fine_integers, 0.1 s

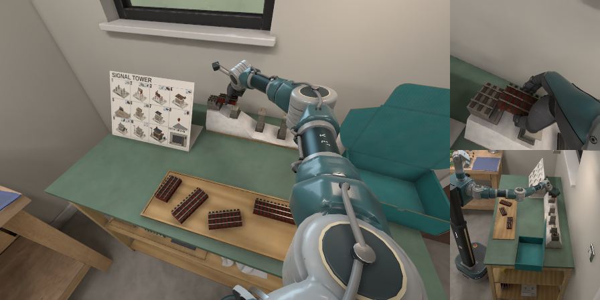R 679 -593 153, 29 15 -95, 51 -86 2, 43, tips 17 18 124, 24 76 125, 7 77 125, -10 43 56, -22 42 51. Base. Head -42 46. Camera 113 -60 612, 52 -46 -72, -67 -74 0
67949,-59262,15308,-29225,-8117,-4967,4318,1688,1833,12416,2395,7638,12525,654,7665,12508,-1040,4258,5606,-2180,4158,5065,0,0,0,-7331,8011

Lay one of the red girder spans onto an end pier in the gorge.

67823,-59017,15476,-29229,-8121,-4969,2802,1885,3652,12101,2316,6249,12316,625,7284,12383,-1058,4246,5615,-2126,4116,5099,-10,-14,2,-7325,8010
